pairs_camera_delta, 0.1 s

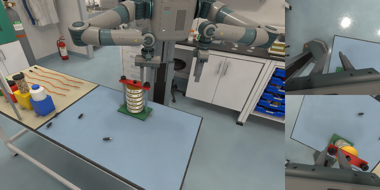R 25 -62 934, -1 82 57, -99 -9 10, 40. L 308 -103 932, -1 82 58, -15 57 -81, 56. Base. Camera 712, 2 -82 -57

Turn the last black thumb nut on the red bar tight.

R: position x=+1 y=+0 z=+0 rotation rx=+0.5 ry=-20.6 rz=-14.5 | L: position x=+0 y=+0 z=+0 | base forward=+0 left=+0 turn_left=+0.0
